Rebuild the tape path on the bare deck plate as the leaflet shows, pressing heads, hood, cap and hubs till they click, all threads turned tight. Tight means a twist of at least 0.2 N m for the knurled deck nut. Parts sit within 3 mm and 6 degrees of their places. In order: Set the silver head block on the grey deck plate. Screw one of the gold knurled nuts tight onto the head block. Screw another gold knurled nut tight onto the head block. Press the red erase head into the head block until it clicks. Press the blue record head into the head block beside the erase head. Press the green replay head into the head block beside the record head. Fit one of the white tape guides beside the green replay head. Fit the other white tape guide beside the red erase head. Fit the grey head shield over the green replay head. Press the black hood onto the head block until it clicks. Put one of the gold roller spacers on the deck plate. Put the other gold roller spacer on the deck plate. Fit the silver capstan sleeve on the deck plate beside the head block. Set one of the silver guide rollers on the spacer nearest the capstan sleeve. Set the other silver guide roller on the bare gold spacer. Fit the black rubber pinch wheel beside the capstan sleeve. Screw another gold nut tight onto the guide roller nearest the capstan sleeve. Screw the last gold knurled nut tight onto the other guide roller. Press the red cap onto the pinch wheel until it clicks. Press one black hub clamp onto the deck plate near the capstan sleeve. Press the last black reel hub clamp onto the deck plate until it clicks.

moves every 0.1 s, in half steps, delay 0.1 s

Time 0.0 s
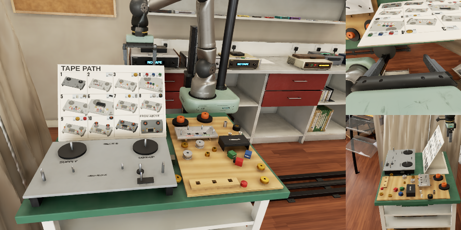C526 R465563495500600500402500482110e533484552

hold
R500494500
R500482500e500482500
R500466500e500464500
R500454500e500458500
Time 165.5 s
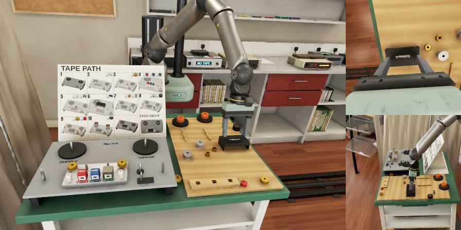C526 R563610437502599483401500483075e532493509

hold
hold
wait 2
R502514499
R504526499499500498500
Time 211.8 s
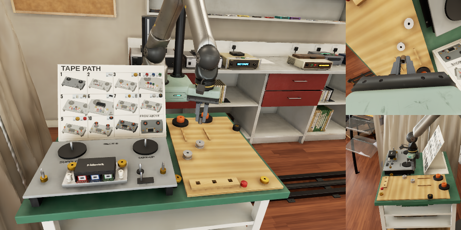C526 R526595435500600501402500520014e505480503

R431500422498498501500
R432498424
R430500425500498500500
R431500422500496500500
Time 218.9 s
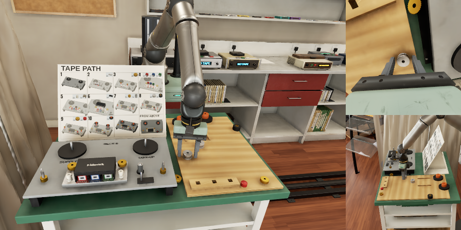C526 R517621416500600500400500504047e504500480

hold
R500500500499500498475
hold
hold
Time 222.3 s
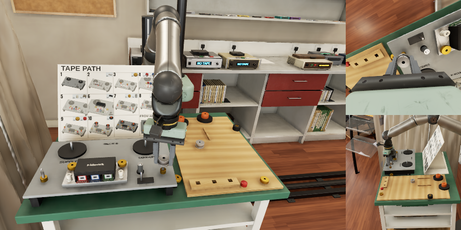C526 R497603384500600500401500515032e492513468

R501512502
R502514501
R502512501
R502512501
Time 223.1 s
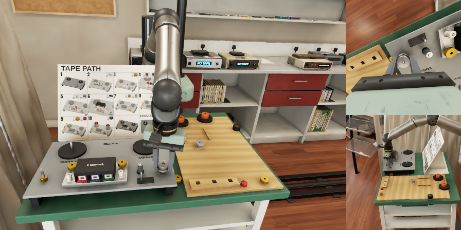C526 R496609384499600500401499515032e492515467

hold
hold
R500500500
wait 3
R500500500500500500510
R500500500500500500508
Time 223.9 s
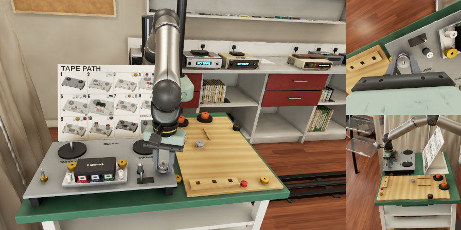C526 R496609384500600500401500515035e492515467

hold
R500500500
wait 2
R500484500500500500507
R501468502
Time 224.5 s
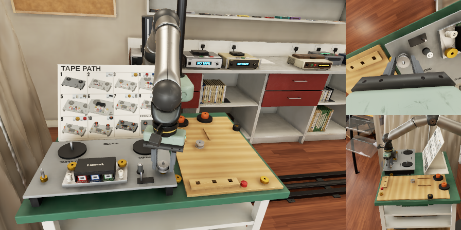C526 R496608384500600500401500515047e492515467

R504454505
R508450512498502501500
R524462539494506502500
R542480565489510505500
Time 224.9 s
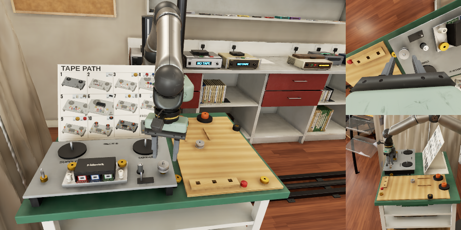C526 R498599386499600498401500517047e492509470

R554490578487512506500
R554496582487514506500
R554500584487514506500
R554500584485514506500
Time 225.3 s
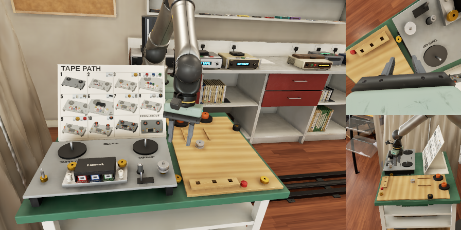C526 R509597404494599488404498526047e501493485

R554502582485512505500
R554508584487512504500
R554518582487514504500
R553530578487512504500
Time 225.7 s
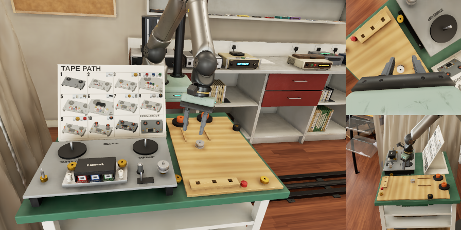C526 R522598422489597478407498536047e511484501

R546542570488510503500
R538550558490510503500
R522550531492506502500
R506542507
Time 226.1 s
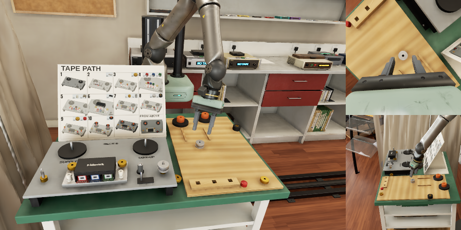C526 R531608437485594470410500543047e524484512

R499524496500502500500
hold
hold
hold
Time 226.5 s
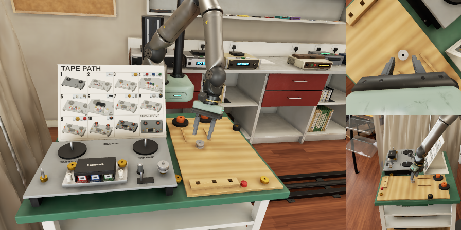C526 R531612436485594470410500545047e528488511

R499510496
R498520492499500498500
R497526490
R497528490
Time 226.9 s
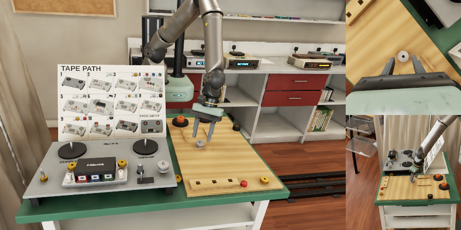C526 R531615435485594470410500545047e528489510

R495526491
R496522493
R499512496
hold
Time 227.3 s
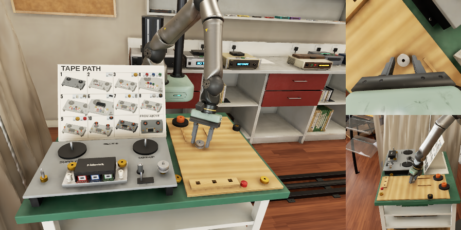C526 R530621433485594470410500545047e530493505

hold
hold
R500498500500500500475
hold
R500500500
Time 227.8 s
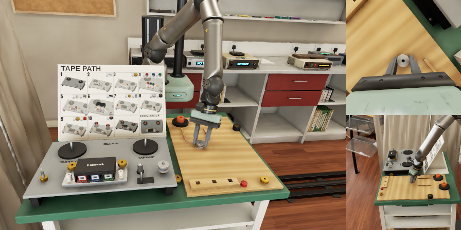C526 R530620433485594470410501545032e530493505

hold
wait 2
R500484500
R500466500
R498454501
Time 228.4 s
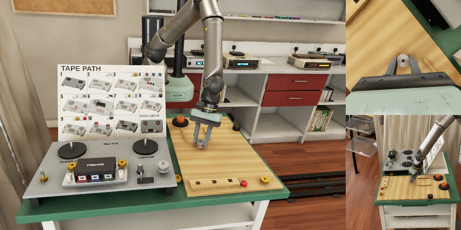C526 R530618433485594470410501544032e529492506

R494450495
R475448485
R450450473
R430458462500502500500
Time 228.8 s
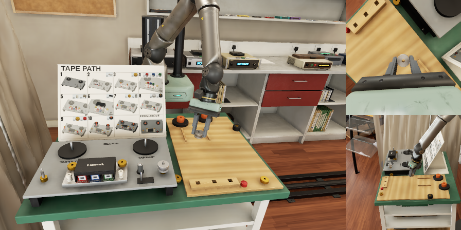C526 R524605430485594469410501544032e521484509

R420464457
R417468452498502501500
R415470452499504502500
R415476452
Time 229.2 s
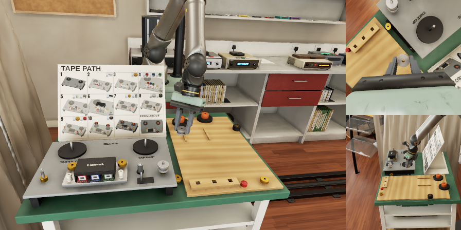C526 R508599421485594469411501546032e513482506

R414480450500502500500
R412486451
R413490453500502500500
R412492451
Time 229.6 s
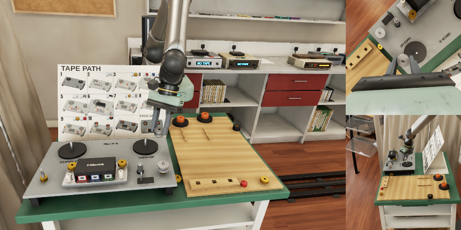C526 R489595410484594470412500547032e502482499

R410494452498502501500
R410498452498504501500
R412498451
R412500451500502500500
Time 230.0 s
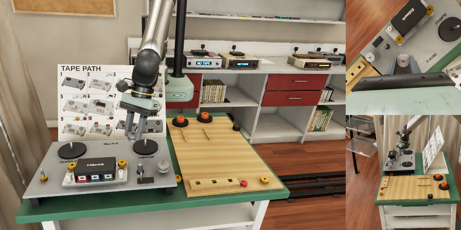C526 R469594399483594470413500549032e491485491

R412500451500502500500
R412500451
R410500452500502500500
R410498452498504501500
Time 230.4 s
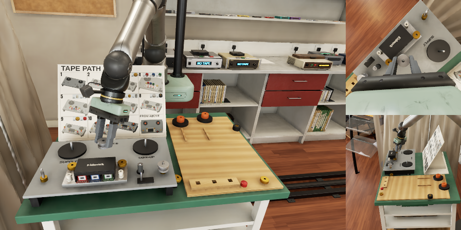C526 R449594388483594471414500550032e480492482

R412498451
R412500451498502501500
R413500453500502500500
R415504454500502500500
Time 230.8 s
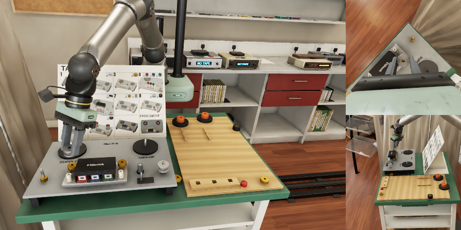C526 R429594377482594471415500552032e468502474

R425510458498502501500
R450520471
R475526487
R492518494
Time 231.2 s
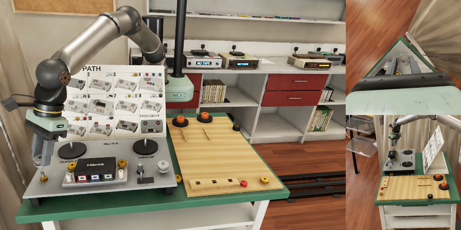C526 R415598369482594471415500553032e457516467

hold
hold
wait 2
R501504502502502499500
R501510502
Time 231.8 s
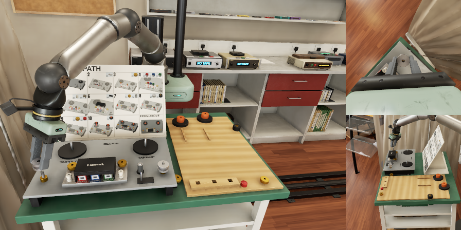C526 R415599369481594470415500553032e457517467

R500512500
R501510502
R501510502
R500512500
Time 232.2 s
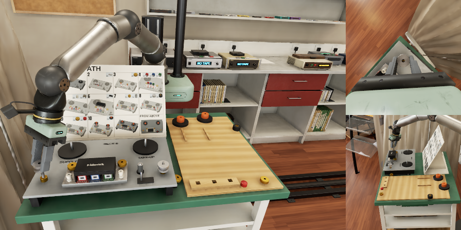C526 R415601370481594471416500554032e457518466

R500512500
R500510500
R500512500
R500512500
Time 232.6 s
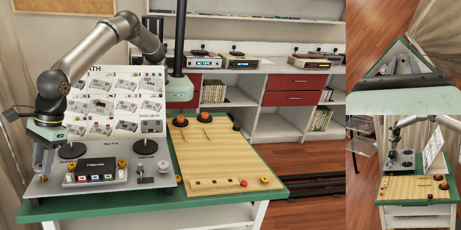C526 R415603369481594471416500554032e457519466

R500510500
R500510500
R500510500
R500510500
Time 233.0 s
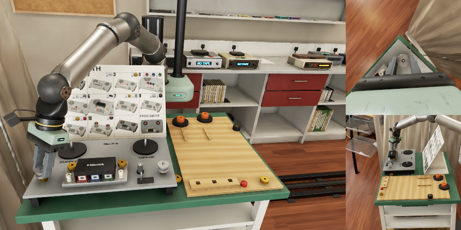C526 R415606369481594471416500554032e457520465

R500510500
R500508500
hold
hold
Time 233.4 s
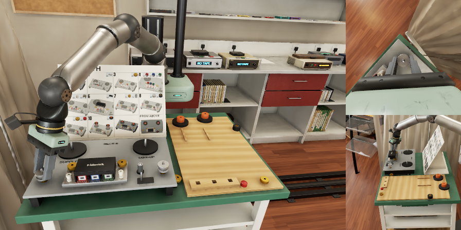C526 R415608369481594471416500554032e457521465

R501504502500500500510
R501504502500500500508
hold
hold
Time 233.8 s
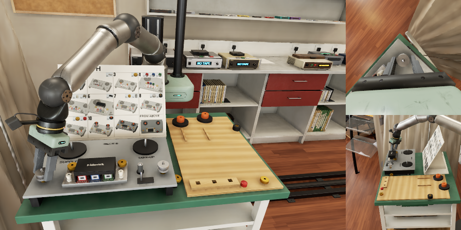C526 R415608370481594471416500554040e457521465

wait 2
R500482500500500500507
R503464503
R506450507
R514448512502500499500
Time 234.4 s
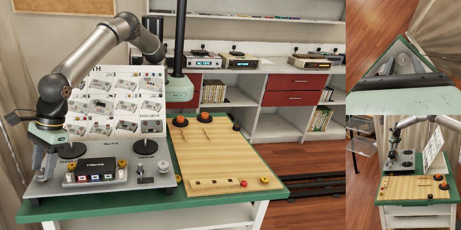C526 R415604370481594471416500554047e457518466

R542458527
R569472544502502499500
R584480552502502499500
R589486555503502497500
